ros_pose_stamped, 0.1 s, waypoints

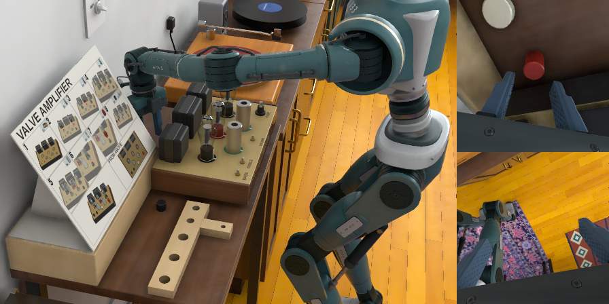R 244 -409 1072, 0 0 -100, 0 -100 0, 110. L 562 290 836, -17 5 -98, -32 -95 0, 46. Base. Camera -240 1680 1848, 32 -77 -55, -91 -41 4
right_pose: {position: {x: 0.2437, y: -0.4090, z: 1.0724}, orientation: {x: 1.000, y: 0.000, z: 0.000, w: 0.000}}
right_gripper: {position: 0.1100}
left_pose: {position: {x: 0.5625, y: 0.2897, z: 0.8357}, orientation: {x: -0.983, y: 0.162, z: 0.088, w: 0.013}}
left_gripper: {position: 0.0456}
base: {forward: 0.0000, left: 0.0000, turn_left: 0.000}

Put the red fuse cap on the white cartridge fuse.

right_pose: {position: {x: 0.2434, y: -0.4093, z: 1.0720}, orientation: {x: 1.000, y: 0.000, z: 0.000, w: 0.000}}
left_pose: {position: {x: 0.5638, y: 0.2900, z: 0.8227}, orientation: {x: -0.982, y: 0.168, z: 0.087, w: 0.014}}
base: {forward: -0.0005, left: 0.0003, turn_left: 0.001}
